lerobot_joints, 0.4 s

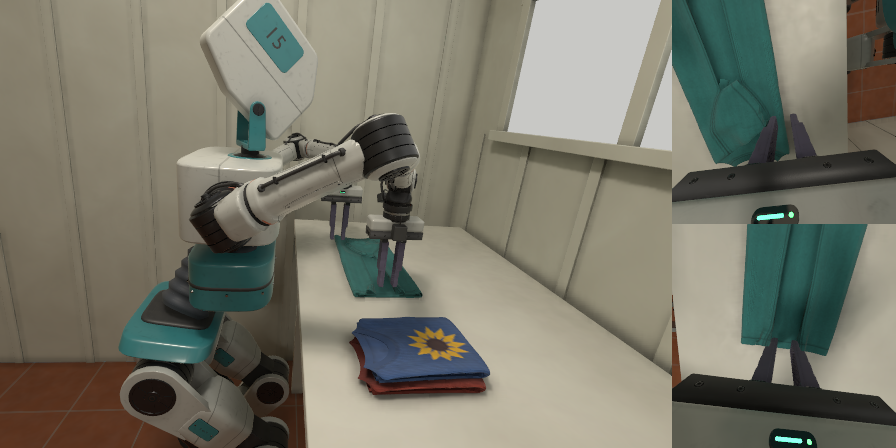R joints 124 21 -118 103 -61 70 -22, 420 -71 39, 1 0 -100, 100 3 1, 24. L joints 116 64 -103 131 105 -91 -26, 333 249 44, 0 0 -100, -100 2 0, 24. Torso joints 204. Base. Camera 156 -886 434, 14 95 -29, 99 -12 9
{"right_j1.pos": 124.2, "right_j2.pos": 20.6, "right_j3.pos": -118.1, "right_j4.pos": 103.0, "right_j5.pos": -60.9, "right_j6.pos": 70.4, "right_j7.pos": -22.4, "right_grip.pos": 19, "left_j1.pos": 116.0, "left_j2.pos": 64.5, "left_j3.pos": -102.7, "left_j4.pos": 130.6, "left_j5.pos": 105.3, "left_j6.pos": -91.0, "left_j7.pos": -26.1, "left_grip.pos": 19, "t1.pos": 204.4, "forward.pos": 0.0, "left.pos": 0.0, "turn_left.pos": 0.0}

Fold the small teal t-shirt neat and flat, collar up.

{"right_j1.pos": 125.6, "right_j2.pos": 21.8, "right_j3.pos": -115.6, "right_j4.pos": 102.9, "right_j5.pos": -59.2, "right_j6.pos": 73.8, "right_j7.pos": -27.0, "right_grip.pos": 19, "left_j1.pos": 117.5, "left_j2.pos": 63.6, "left_j3.pos": -100.4, "left_j4.pos": 128.6, "left_j5.pos": 108.5, "left_j6.pos": -93.8, "left_j7.pos": -31.0, "left_grip.pos": 19, "t1.pos": 204.4, "forward.pos": -0.1, "left.pos": 0.0, "turn_left.pos": 0.0}
